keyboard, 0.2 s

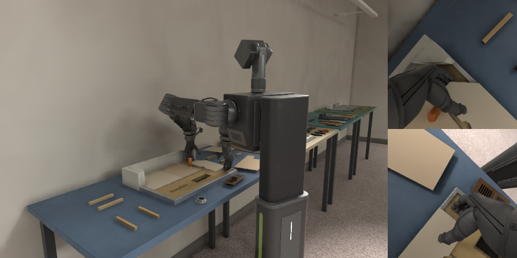R 151 491 1498, -47 75 47, 57 66 -49, 61, tips 13 3 105, 17 76 105, 4 77 106, -10 77 103, -23 78 91. L 9 492 1601, 49 75 -44, 52 -66 -54, 62, tips 13 -2 105, 17 -76 105, 3 -76 106, -10 -77 102, -23 -78 91. Base. Camera 527, 0 19 98, 100 2 0

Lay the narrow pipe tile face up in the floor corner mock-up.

R> x1 L> r13 index 1 1 0 middle 0 0 -1
